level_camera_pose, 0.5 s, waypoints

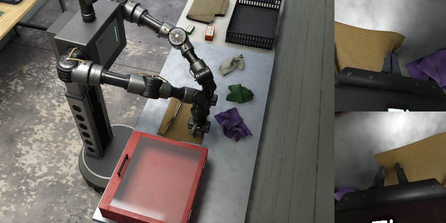R 130 1532 1096, 0 100 0, -95 0 30, 30. L 184 1532 1279, 1 100 -1, 95 -1 -31, 2. Base. Camera 1545, -2 77 64, 100 3 0
R532883524500600500405500530030 L546883570501600499595499469002 B500500500

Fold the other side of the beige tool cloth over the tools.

R532884524500600500405500531020 L546883570500600500595500469001
